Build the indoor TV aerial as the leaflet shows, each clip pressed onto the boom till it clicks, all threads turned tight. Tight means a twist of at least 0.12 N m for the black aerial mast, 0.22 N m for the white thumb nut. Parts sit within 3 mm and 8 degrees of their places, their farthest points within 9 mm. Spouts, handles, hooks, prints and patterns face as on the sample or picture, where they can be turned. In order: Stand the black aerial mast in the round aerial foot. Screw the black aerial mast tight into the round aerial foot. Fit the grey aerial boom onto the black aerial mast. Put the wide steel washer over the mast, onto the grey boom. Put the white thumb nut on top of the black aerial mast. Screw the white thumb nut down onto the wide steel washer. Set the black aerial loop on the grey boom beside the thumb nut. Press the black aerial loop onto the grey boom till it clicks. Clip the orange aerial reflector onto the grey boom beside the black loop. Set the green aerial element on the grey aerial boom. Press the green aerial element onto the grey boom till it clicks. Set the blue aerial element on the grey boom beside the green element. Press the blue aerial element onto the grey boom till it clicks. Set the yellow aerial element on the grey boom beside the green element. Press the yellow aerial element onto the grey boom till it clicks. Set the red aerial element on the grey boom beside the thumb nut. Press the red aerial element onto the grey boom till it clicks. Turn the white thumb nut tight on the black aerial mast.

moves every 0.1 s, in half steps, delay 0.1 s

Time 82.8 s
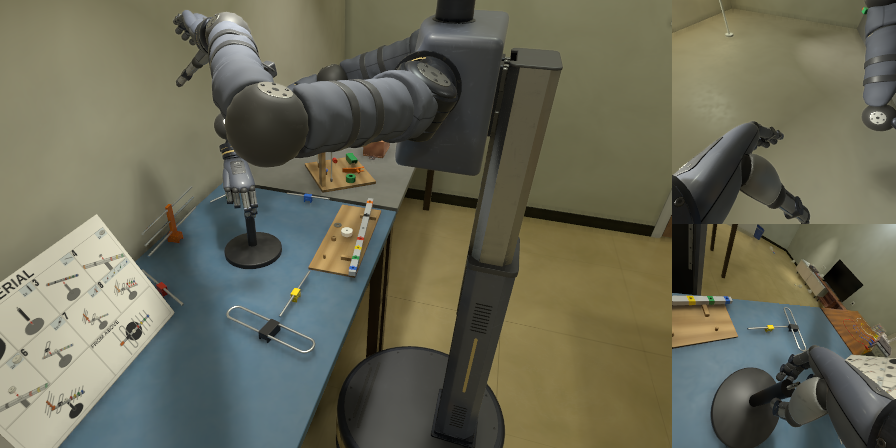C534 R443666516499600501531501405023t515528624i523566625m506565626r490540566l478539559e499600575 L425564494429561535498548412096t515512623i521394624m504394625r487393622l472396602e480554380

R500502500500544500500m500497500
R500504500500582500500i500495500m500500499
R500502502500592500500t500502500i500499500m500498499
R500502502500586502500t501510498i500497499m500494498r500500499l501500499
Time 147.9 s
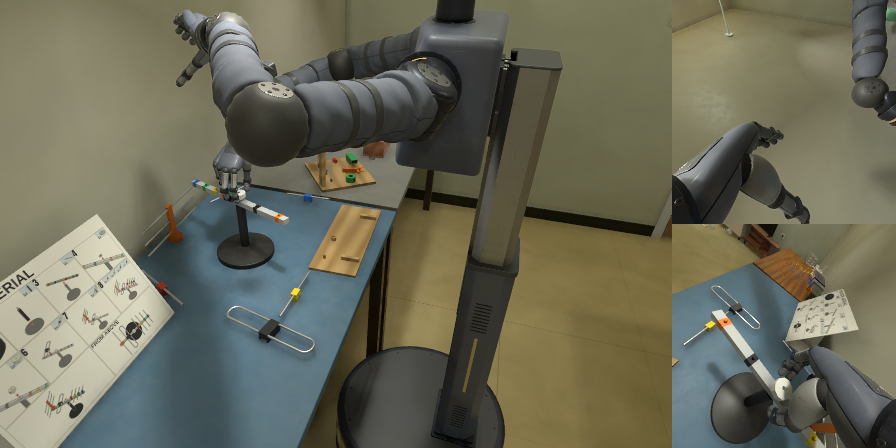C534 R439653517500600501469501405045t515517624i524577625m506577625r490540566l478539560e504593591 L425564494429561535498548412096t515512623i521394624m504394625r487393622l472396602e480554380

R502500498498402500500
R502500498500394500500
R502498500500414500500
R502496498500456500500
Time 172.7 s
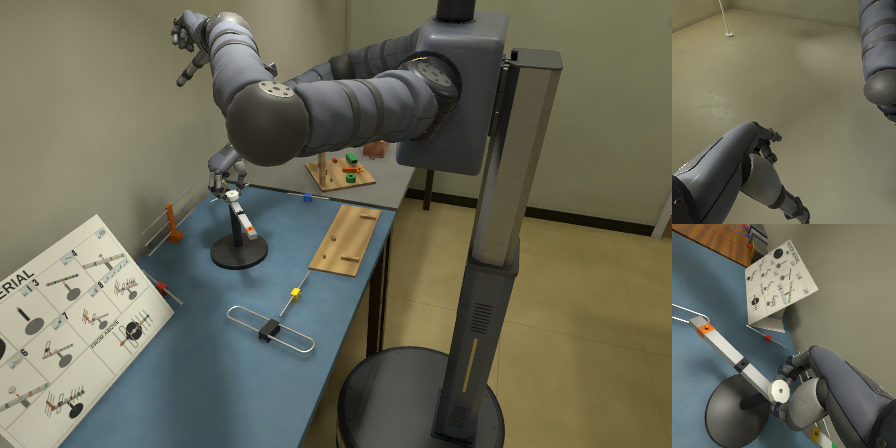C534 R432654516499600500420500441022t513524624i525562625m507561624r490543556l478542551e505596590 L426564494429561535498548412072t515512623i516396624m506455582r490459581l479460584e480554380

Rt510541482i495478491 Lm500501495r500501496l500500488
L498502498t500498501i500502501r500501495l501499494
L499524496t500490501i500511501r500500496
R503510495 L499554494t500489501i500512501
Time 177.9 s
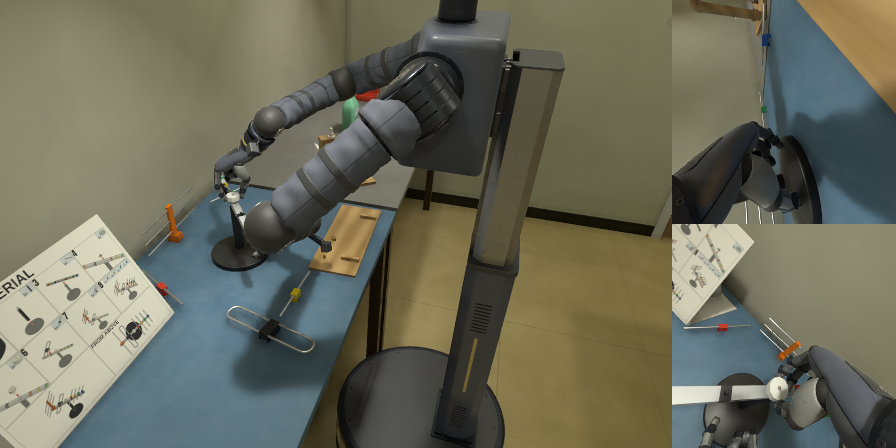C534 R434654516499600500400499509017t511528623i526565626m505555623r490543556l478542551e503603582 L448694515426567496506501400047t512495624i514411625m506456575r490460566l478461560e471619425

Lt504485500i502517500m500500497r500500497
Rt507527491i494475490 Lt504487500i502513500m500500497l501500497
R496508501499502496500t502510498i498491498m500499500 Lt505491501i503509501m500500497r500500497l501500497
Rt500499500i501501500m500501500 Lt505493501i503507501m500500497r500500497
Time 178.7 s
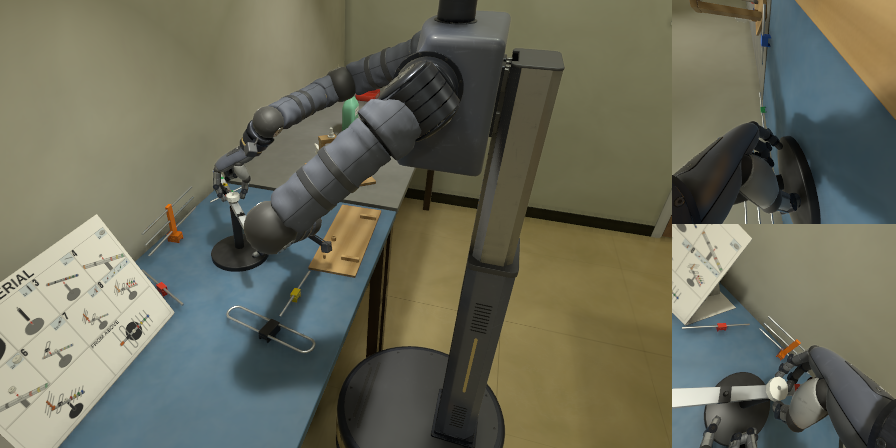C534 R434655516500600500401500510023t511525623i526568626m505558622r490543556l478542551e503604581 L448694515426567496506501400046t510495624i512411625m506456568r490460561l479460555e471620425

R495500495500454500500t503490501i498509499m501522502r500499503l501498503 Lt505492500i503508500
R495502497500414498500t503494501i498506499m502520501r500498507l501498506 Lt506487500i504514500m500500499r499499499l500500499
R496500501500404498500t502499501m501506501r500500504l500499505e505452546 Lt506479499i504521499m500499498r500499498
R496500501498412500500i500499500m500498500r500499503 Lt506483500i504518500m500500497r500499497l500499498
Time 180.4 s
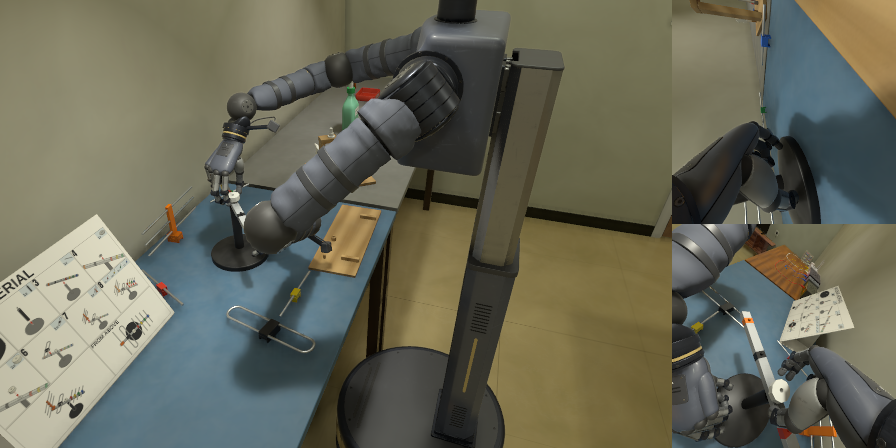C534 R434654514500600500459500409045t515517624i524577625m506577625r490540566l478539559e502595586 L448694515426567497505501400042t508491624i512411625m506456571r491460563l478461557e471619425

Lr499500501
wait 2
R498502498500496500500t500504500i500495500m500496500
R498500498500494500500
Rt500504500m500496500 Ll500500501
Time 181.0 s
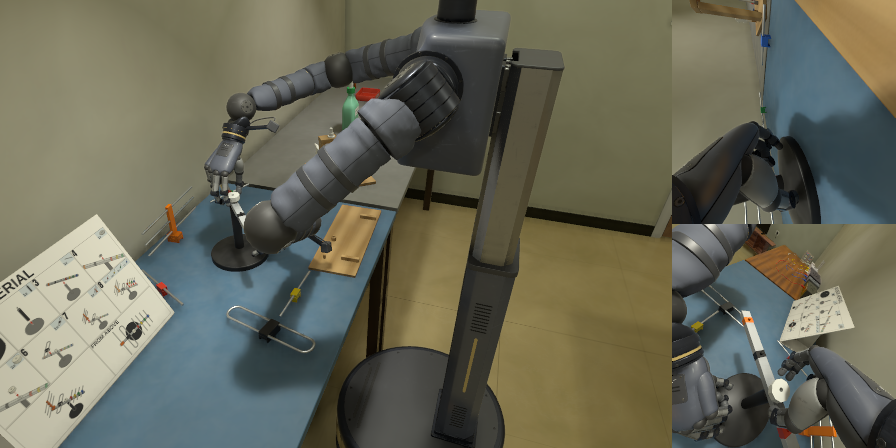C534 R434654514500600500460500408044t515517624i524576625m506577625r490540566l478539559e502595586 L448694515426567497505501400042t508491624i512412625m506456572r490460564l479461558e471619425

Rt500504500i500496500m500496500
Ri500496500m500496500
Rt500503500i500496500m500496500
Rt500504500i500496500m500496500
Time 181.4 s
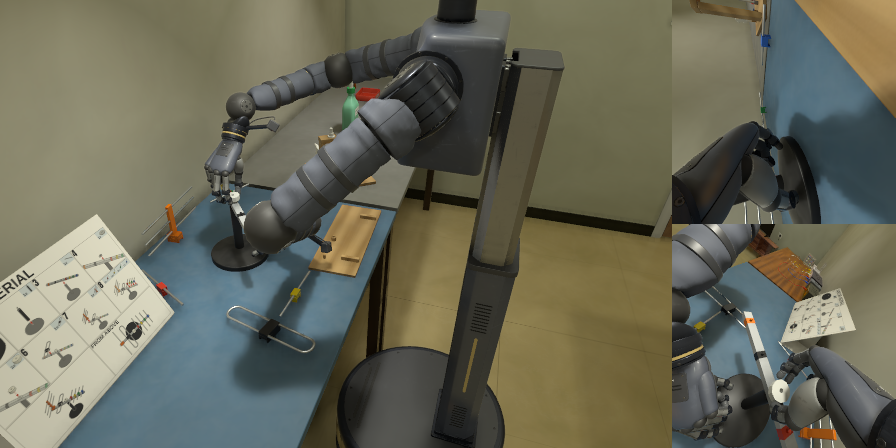C534 R434653514500600500462500408033t515522624i524570625m506571625r490540566l478539559e502595585 L448694515426567497505501400042t508491624i512412625m506456572r490460564l479461559e471619425

R496502501500504500500i500496500m500496500
R496504501500530500500t500499500i500495500m500496500
R496506501500556500500i499500500m500496501e506480523
R496508501500568498500m500496501
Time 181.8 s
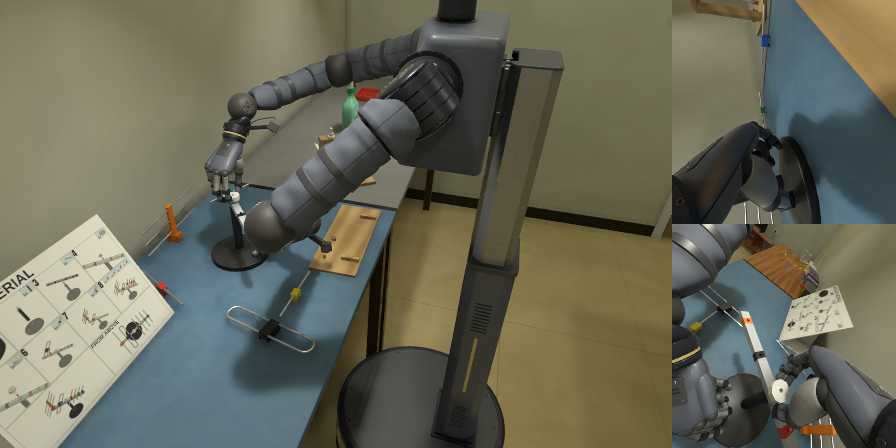C534 R434654514500600500453500412028t515523624i524566626m506566625r490540566l478539559e502595587 L448694515426567497505501400042t508491624i512412625m506456572r490460564l478461559e471619425

R496506501500568498500t500502500i499498500m500501500
R496506501500570500500t502517497i499491498m500494497r500500499l501500499
R494504501500570500500t504533489i498483495m499486493r500500497l501500497
R494502501498546500500t505539484i497480492m499481491
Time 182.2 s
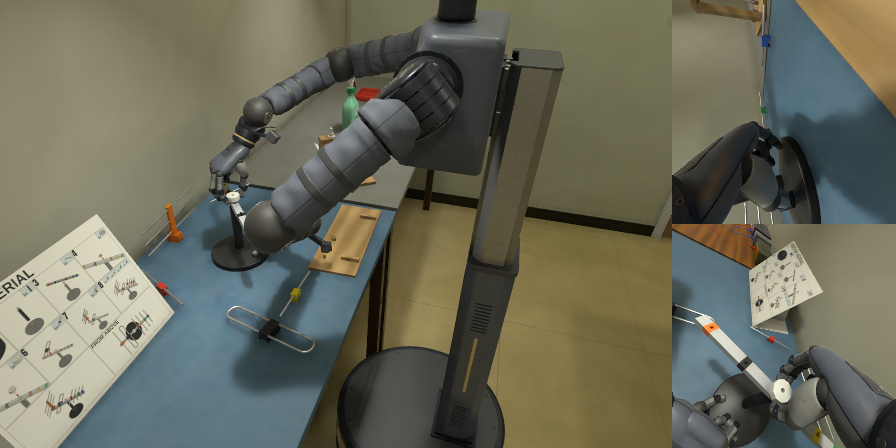C534 R434654514500600500417500445027t514523624i523565626m506565625r490540566l479539559e503593589 L448694515426567497505501400042t508491624i512412625m506456572r490460564l478461559e471619425

R492500501500518500500t504530489i498485494m499485493r500500497
R492500501500504500500t505533488i498483494m499483493r500500497l501500497
Rt506537484i498481493m499481491
R494500503500506500500t507543480i496479492m499479490r500500497
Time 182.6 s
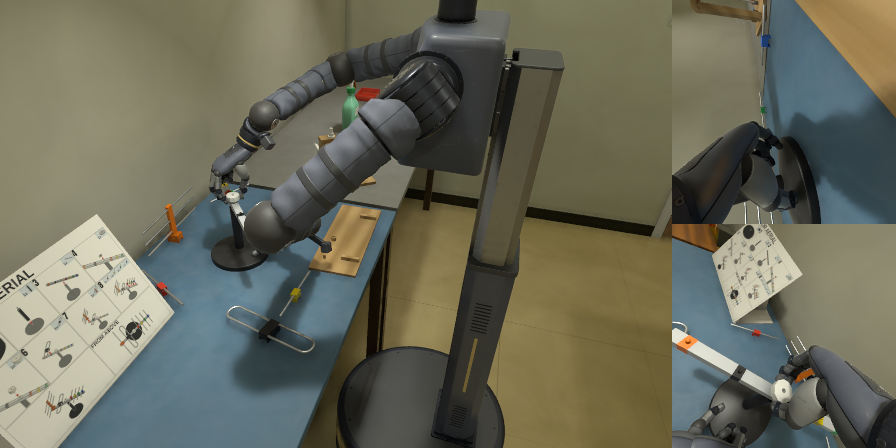C534 R434655514500600500407500463024t514525624i524563625m506564625r490540562l479539556e503595588 L448694515426567497505501400042t508491624i512412625m506456572r490460564l478461559e471619425

R494502503500540500500r500500497l500500498
R494502501500582500500l500500498
R494502503502606500500t507540482r500501497l500501498e478528435
R494502503502610500500t506533487i498483494m497483493
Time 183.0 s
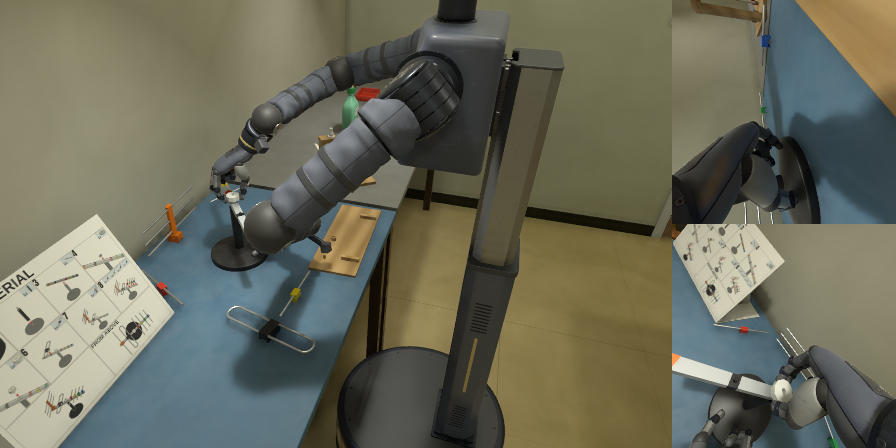C534 R434655514500600499400500492023t513526624i523563625m508565625r491540559l479539553e502599584 L448694515426567497505501400042t508491624i512411625m506456572r490460564l478461559e471619425

R494502503500610500500t508537484i498481493m497481491l500501499
R499502504500606500500t510541481i498480492m497479490r499501499l500501499e474504407
R499502504502570500500t512543480i497480492m499478489e476482437
R498502502502528500500r499502499l500501499
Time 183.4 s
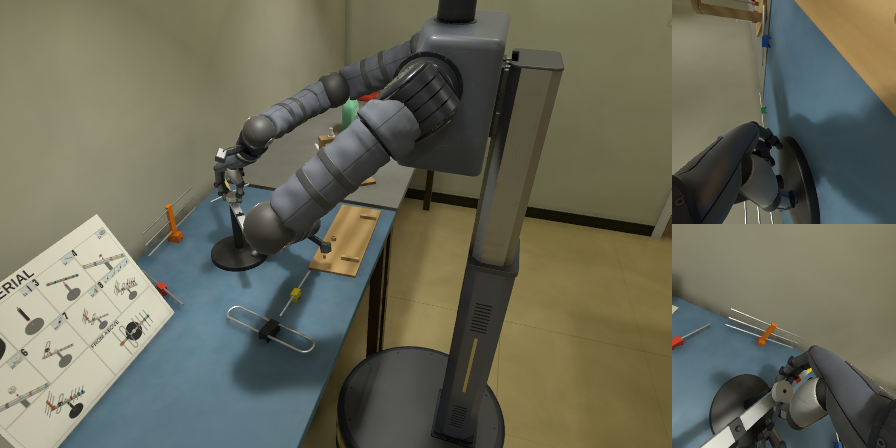C534 R433655514499600499425500566023t510526624i524562625m505565625r490541557l479540552e497603566 L448695515426567497505501400042t508491624i512411625m506456572r490460564l478461559e471619425

hold
R500502502500502498500t514542480
hold
R500502500500506498500
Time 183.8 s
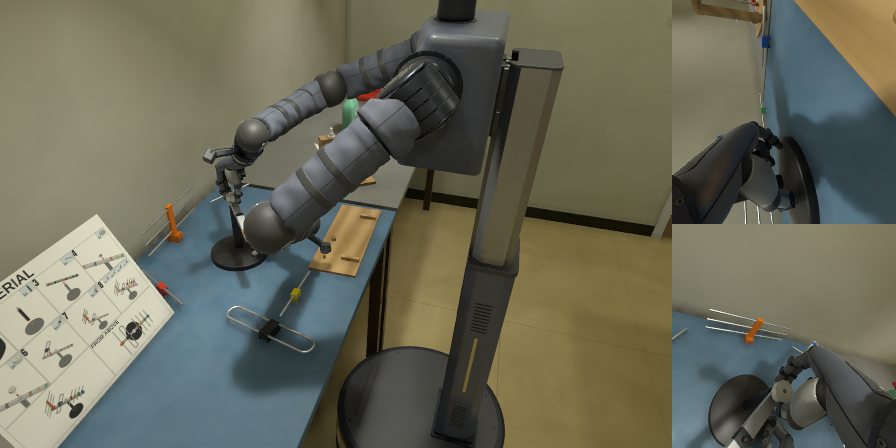C534 R433655514499600500433499575023t510526624i523562625m507565625r490542556l478541551e496601562 L448695515426567498504502400043t508492624i512411625m506456572r490460564l478461559e471619425

R500502500500542498500t515542480i497479491m498477488r500501500e492496461
R500502502500578498500e483482428
R502502500500564500500
R502502498500528500500 L495518491
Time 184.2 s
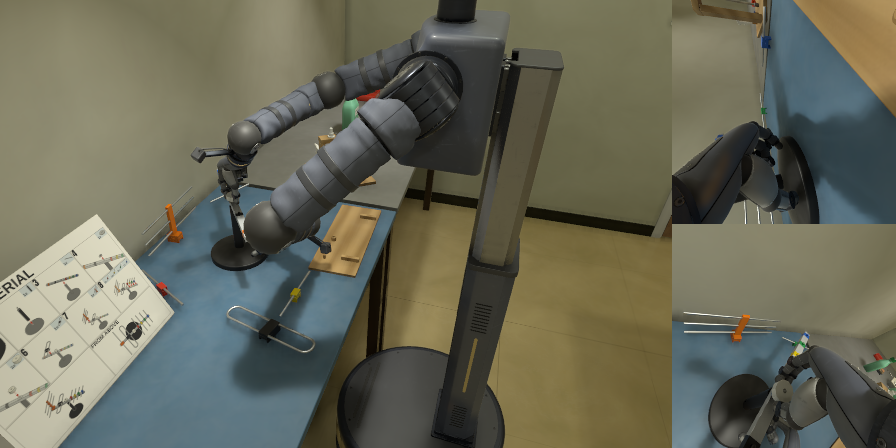C534 R433655515500600500457500590023t511526624i524562625m507566625r490543556l478541551e494599555 L448695515426567498504502400043t508492624i512411625m506456572r490460564l478461559e471619425

hold
hold
R500500500t509525492i497488496m499485494
R500498498t501502500i500499500m500498500
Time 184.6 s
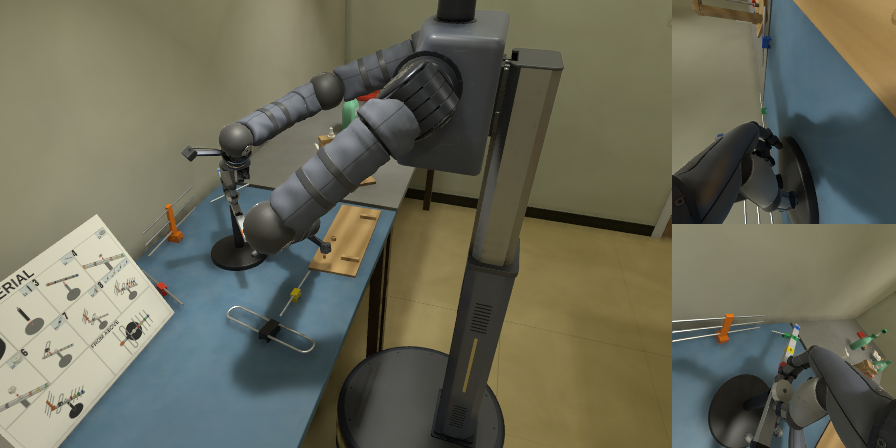C534 R434655515499600500468499595022t511527624i525562625m507566625r490543556l478541551e493599552 L448695515426567498504502400044t508492624i512411625m506456572r490460564l478461559e471619424

Rt500499500i500501500m500501500
R500498500498502498500t500498500i500503500m500502500
Rt501497499i499503499m500503499
R498502500500492498500t501494499i499507499m500506499r500499502l500499501
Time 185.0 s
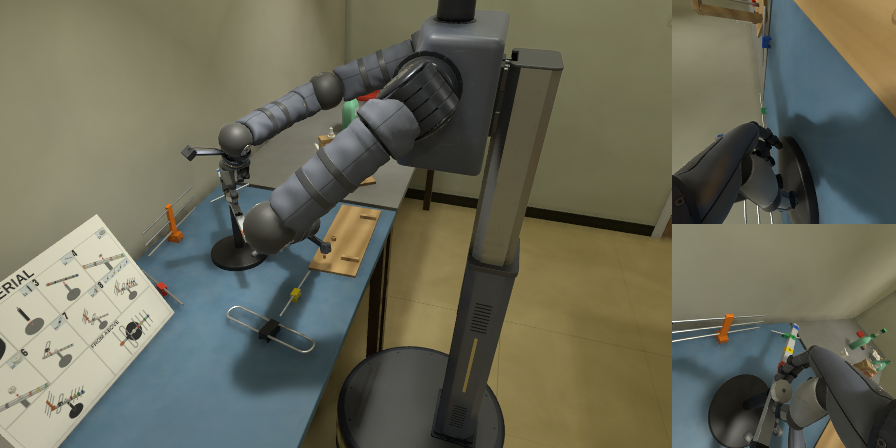C534 R434654514499600500469500595028t510524624i526565626m507569626r490543556l478541551e493599552 L448695515426568498504502400044t508492624i512411625m506456572r490460564l478461559e471619425

R496502499500454498500t503491500i500512499m500509499r500497503l500499503e501490546
R494502499500412500500t503494501i499512500m500506500r500498506l500498506
R494502503500392500500t503497501i499506500r500500505l501499505e512478605
R498504500498388498500t502500501i499500501r500500504
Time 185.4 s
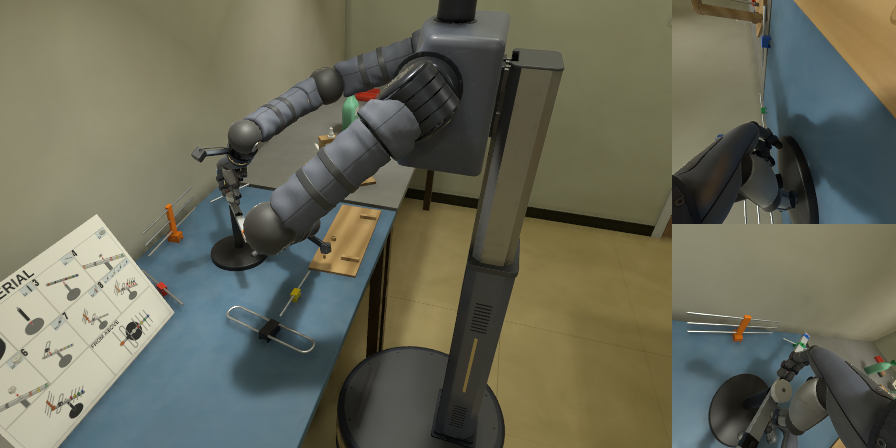C534 R433654514500600500440500580045t513517624i525576625m507577625r490541559l478540554e494597561 L448695515426567498504502400043t508491624i512410625m506456572r490460564l478461559e471619425

R498502498498388498500l501500502e523472598
R496502499500388500500r500500502l500500502
R496502499500388500500r500500502e525470575
R498502498498394498500r500500502l500500502e514454554
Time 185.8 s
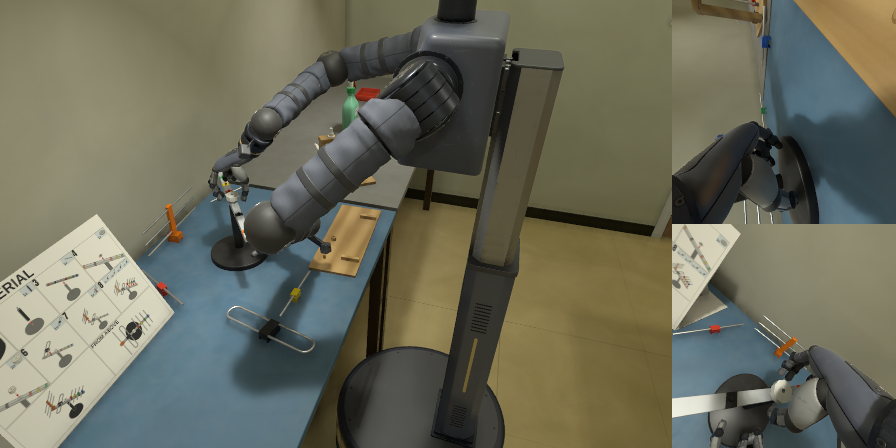C534 R434654514500600501400500510045t515516625i524577626m507577625r490541563l479539558e498591581 L448695515426567498504502400044t508492624i512411625m506456572r490460564l478461559e471619425

R496500499498434498500
R492498499498476500500
R496502499
R494502501498500500500
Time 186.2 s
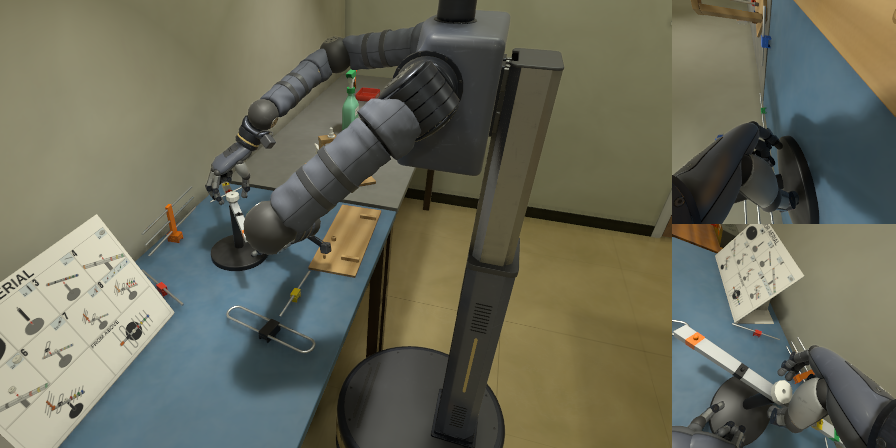C534 R434654514500600501408501460045t515517625i524576626m507577625r490541565l478539559e500585588 L448695515426567498504502400044t508492624i512411625m506456572r490460564l478461559e471619424

R496502501
Rt500505500i500495500m499496500
R496500503500496500500i500494500m499495500
R494498503500494500500t500505500i500494500m500495500
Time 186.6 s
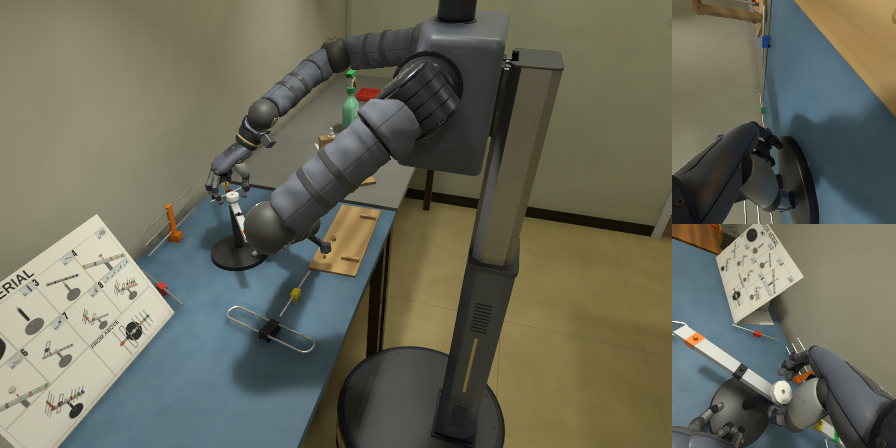C534 R434654514500600500408500460044t515517625i524576626m507576625r490541565l478539559e500585588 L448695515426567498504501400044t508492624i512411625m506456572r490460564l478461559e471619425

R494498503t500505500i500493500m500495500
Rt500505500i500493500m500495500
Rt500505500i500493500m500495500
Rt500500499i500493500m500495500
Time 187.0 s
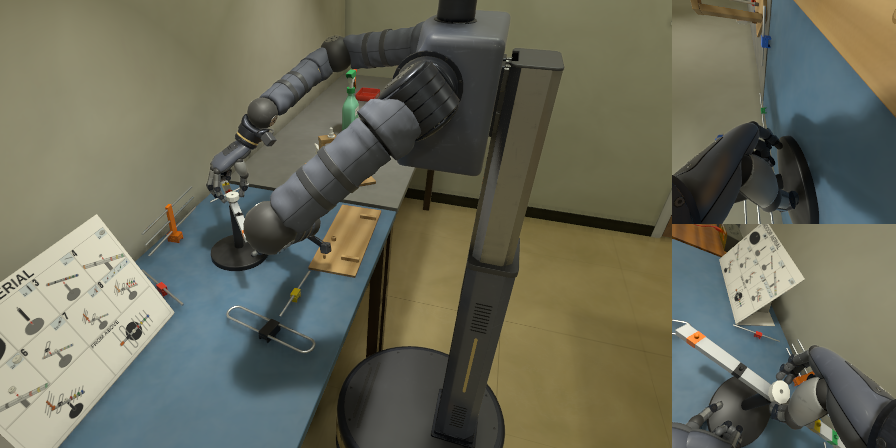C534 R434653514500600500409500458030t515523625i524567626m506570625r490541565l478539559e500585589 L448695515426567498504501400044t508492624i512410625m506456572r490460564l478461559e471619425

Ri500498499m500495500
R496502501500504500500m500495500
R498506502500528498500t501509499i499492498m500497499
R498506502500556498500t502526494i497484496m500491496r500500498l501500498e493518479
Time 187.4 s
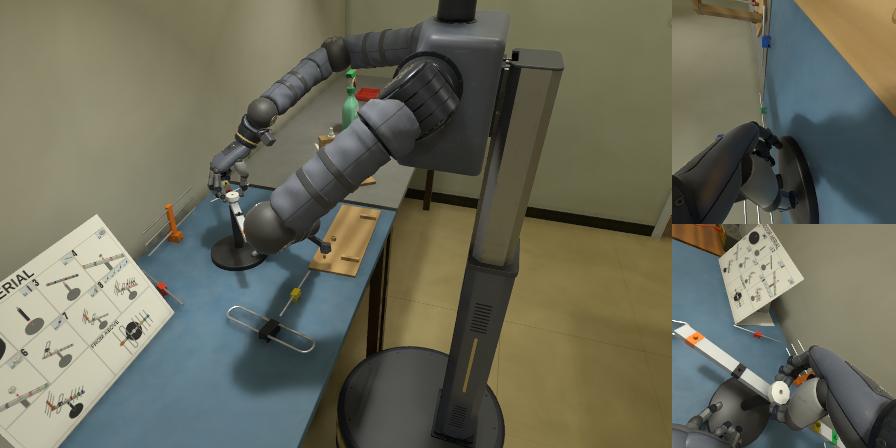C534 R433653514500600500409500459028t515522624i524565626m506565626r490541565l478539559e500585589 L448695515426567498504502400044t508492624i512410625m506456572r490460564l478461559e471619425

R498506500500570500500t504536487i496479493m499486492r500500497
R496508501500572502500t506538485i496478492m499484492l501500497
R496508503500572500500t511540482i496477490m499481490r500500497e483520452
R497508505502568500500t516541481i495477490m499480490r500500497l501500498
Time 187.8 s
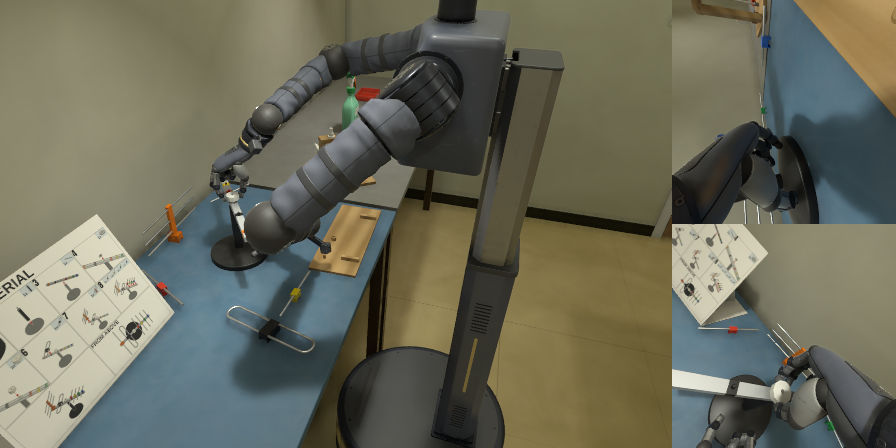C534 R434654514499600499400499504022t507526623i524562626m506564625r490541563l479539557e498590583 L448695515426567498504502400043t508492624i512410625m506456572r490460564l478461559e471619425

R497508505502544498500t519541481l500500498
R497506505502518498500t523540481m498478489r500500497l500500498
R501506506
Rt526543480m498480490r500501497l500501498
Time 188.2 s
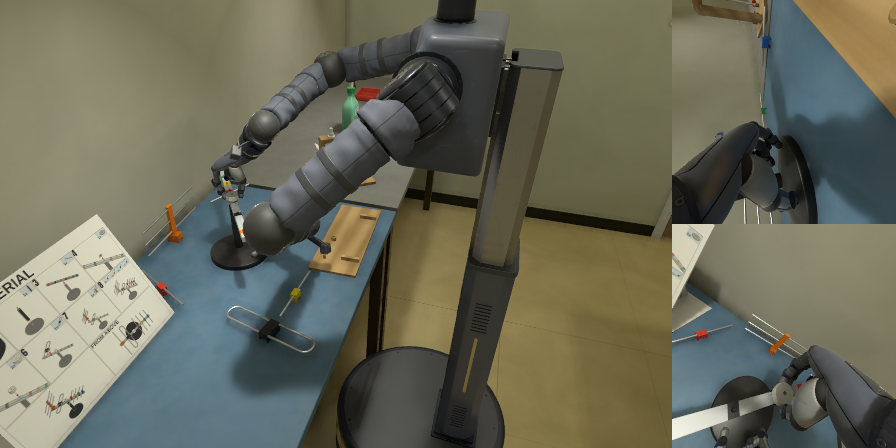C534 R433654514499600499406499535021t500526622i517562625m507564624r490540560l479539555e496592576 L448695515426568498504502400044t508492624i512409625m506456572r490460564l478461559e471619425

Rt519534488i502481492m497485493r500500498 Li503502501
Rt507512498i501493498m499494498r500500501l501500500
R500504502500502498500t499499500i499500500m502500500l500499501 Lt506498500i503506501l500500499
R500502500t498497500i497502500m501501500 Lt506494500i503510501m500500497r500499498l501500497
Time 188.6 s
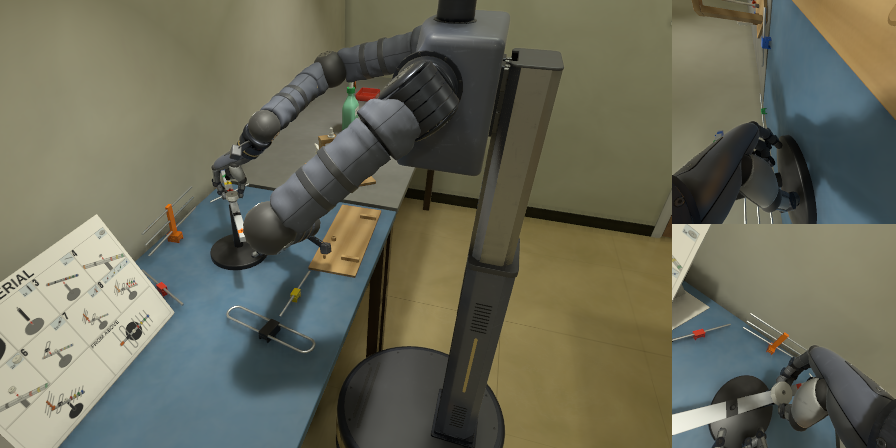C534 R433654515499600500406499535022t503526623i522562626m507564625r490541558l479540553e496592576 L448695515426568498504502400046t509493624i512409625m506456572r490460564l478461559e471619424

R498502502t499496500i498502500m501502500l500500501 Lt507491500i504513501r500500497
R498500502t500496499i499503499m501503499 Lt507493501i504511501m500500497
R499500504500492498500t507490501i500512499m500510500r500500502l500500502 Lt506496501i503509501m500500497r500500497l501499498
R498500502500454498500t510493501i502511499m499508500r500499503l501499503 Lt506497501i503507501m500500497l500499498
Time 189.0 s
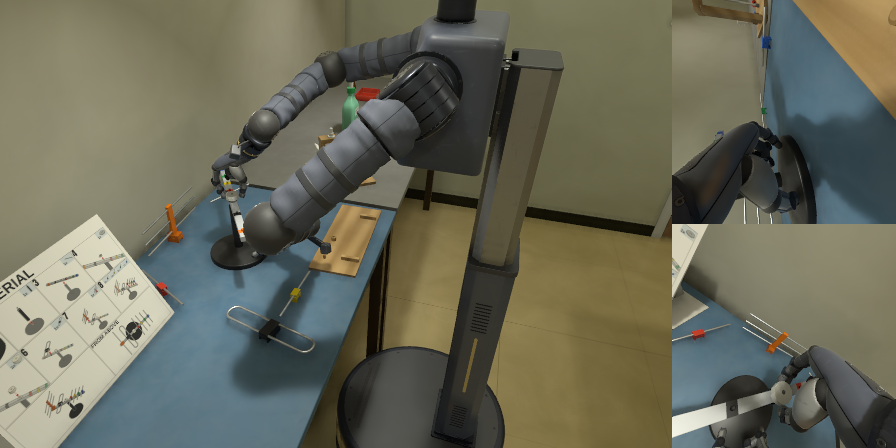C534 R433654515499600500407499536029t501523622i519566626m508568625r490541560l479540554e496592576 L448695515426568498504502400045t509493624i512409625m506456570r490460562l479461556e471619424

R498502500500414498500t511496502r500498503e519474560 Lt506499501i503506501r500499498
R498502500500396498500t507500501m499501500r500499503l501499502 Lt506498501
R498500500498398500500t505501501i502501500l500500502e513456547 Lt506496501i503509501
R496500501498436500500i502500500m499501500 Lt507492500i504512501m500500499r500499499l500500499
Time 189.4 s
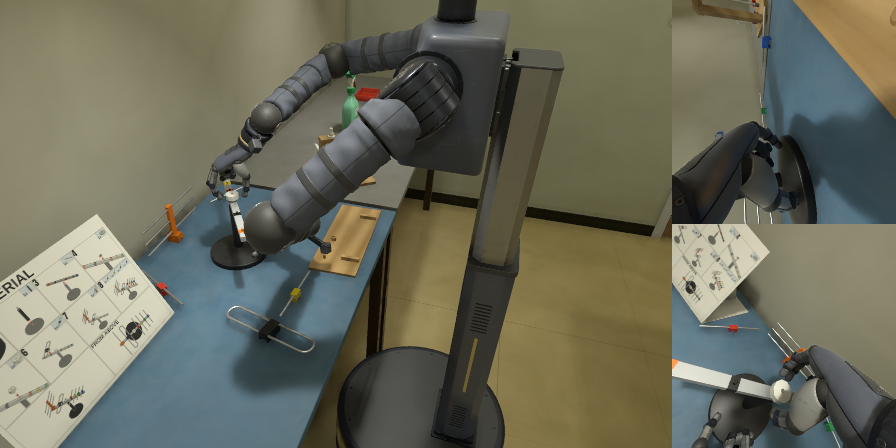C534 R434653515501600500401501485045t512516624i521577625m507576625r490539563l479538557e499587586 L448695515426568498504502400045t509493624i512409625m506456567r490459560l478460554e471619425

R494500499498476500500r500501501 Lt507486499i504517500m500499498r500499498l500499499
Rr500501501l500501501 Lt506483499i504521500l500499498
R496502501t501505500i501497500m500496500r500501502 Lt507486500i504518500m500499498r500499498
Ri501496500l500500501 Lt507492501i504514501m500500498r500499498l500499498
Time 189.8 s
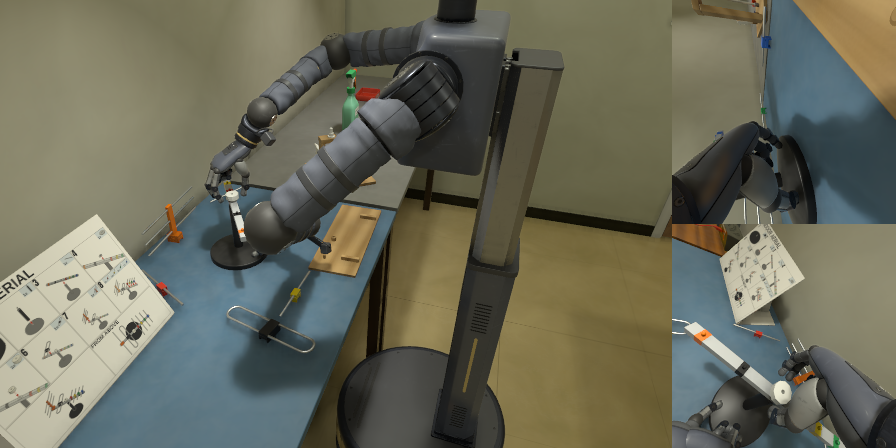C534 R434653514500600500409500458045t515517624i523577625m506577625r490540565l479539559e500583589 L448695515426568498504502400044t509491624i512409625m506455565r490458558l478459553e471619425

Rt500505500i500496500m500495500 Lt507496501i504510501
Rt500505500i500496500m500495500 Lt506499501i503508501
Rt500504500i500496500m500496500 Lt506500501i503506501m500500501r500500501l501501501
Rt500504500i500496500m500496500 Lt506502500i503505501m500501503r500501502l501501502
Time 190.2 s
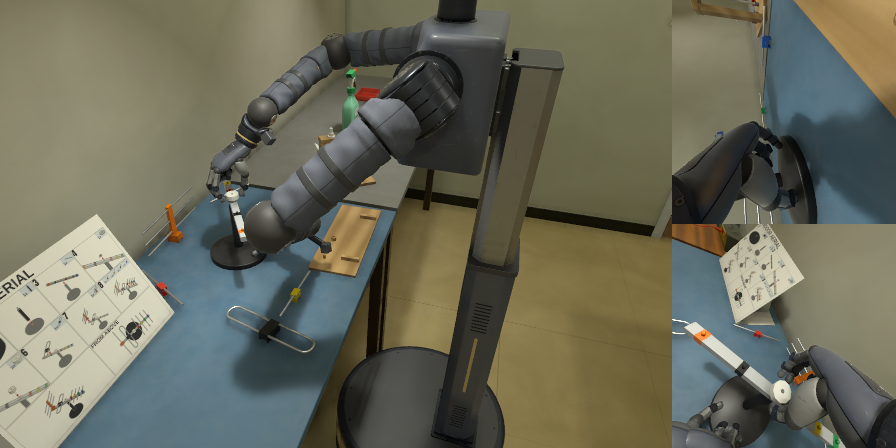C534 R434653515500600499409500458035t515522624i524572625m506571625r490540566l479539560e500583589 L448695515426567498505501400042t509490624i512410625m506455563r490457556l478458551e471619425

Rt500504500i500496500m500496500 Li503504501m500501504r500501504l501502503
Rt500499499i500496500m500496500 Lt506503500m500501504r500501504l501501503
Ri500496500m500498500 Li503503501m500500504l500501503
Rt500499500i500496500m500501500 Lt506504501m500500503r500501503l500501503
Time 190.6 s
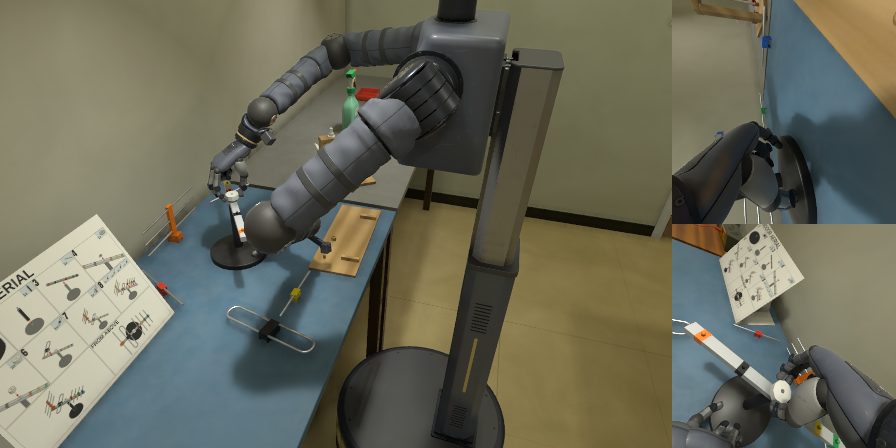C534 R434653515500600499409500458028t515524625i524567625m506567625r490540566l479539560e500583589 L448695515426567498504502400042t509490624i512410625m506456567r490458560l479460554e471619425

Ri500496500 Lm500500503
Rt500499500i500496500 Lr500501502
Rt500507499i499498499m500496499 Li503502500m500500502l501500501
Rt501518496i498493498m500491497r500500497l501500498 Lr500500501
Rt502521494i498491497m500490496
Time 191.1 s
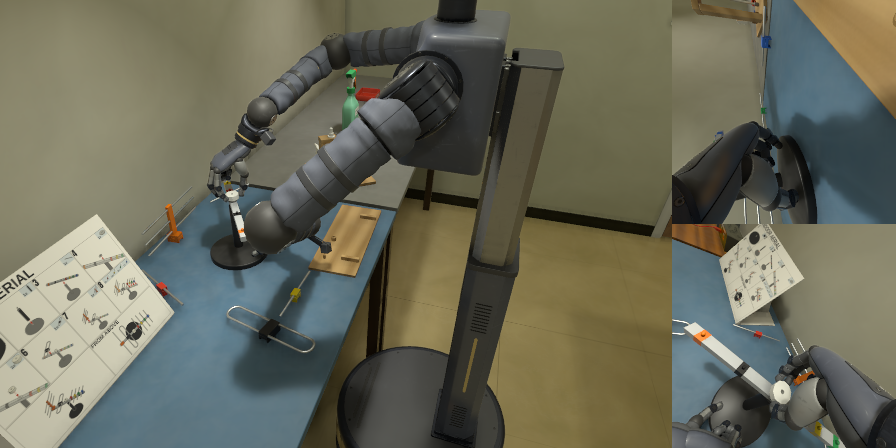C534 R433653515500600499409500458026t515524624i524564625m506567625r490540566l479539560e500583589 L448695515426568498505501400042t508490624i512410625m506456572r490460563l479461557e471619425

Rt502524493i498489497m500489496l501500497 Lm500500501r500500501l500500501
Rt503527491i498486495m499487495r500500497l501500497
Rt503528490i498485495m499486494
Rt503530489i498484494m499484494r500500497l500500497
Rt503532488i498483494m500483493r499500497
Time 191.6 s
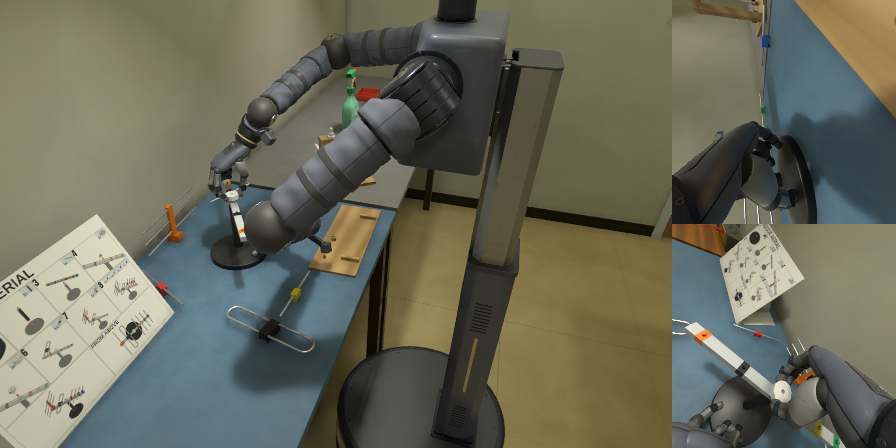C534 R434653515500600499409500458023t515526624i523563625m506566625r491540562l480539556e500583589 L448695515426568497505501400042t508490624i512409624m506456573r490460564l479461558e471619425

R496504501t504536485i497481493m499481492l500500498
R496506501t503530489i498485495m499484494r500501497l500501498
R496508501500504500500
R496510503500528500500t504534486i498483494m500483493r500501498l500501498
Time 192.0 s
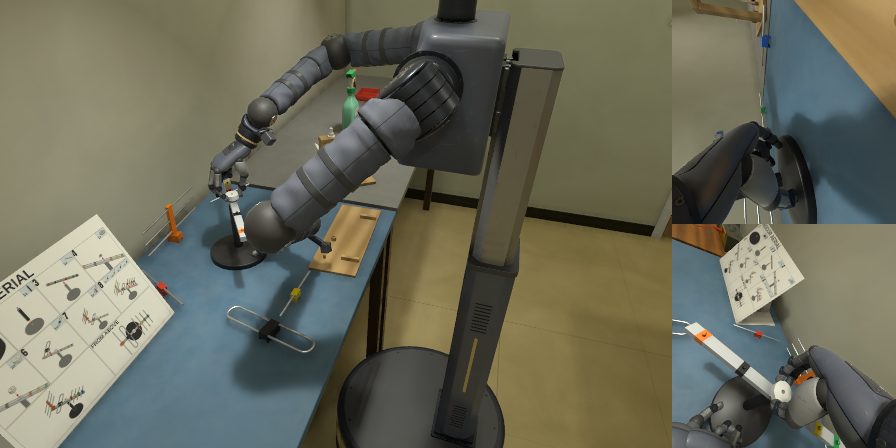C534 R434653515500600499409500458023t515526624i524562625m505565625r490541558l479540553e500583589 L448695515426567497505501400042t508490624i512409624m506456573r490460564l479461558e471619425

R494510503500554500500t504538483i497482493m500481491r499501498l500501499e493518481
R494510503500564498500t506542480i496480491m499478489l500501499e488516472
R495510505502558498500t509542480i496481492r500501499l500501499e487518468
R495510507502536500500t513541481i496483493m498476489r500502499l500501499
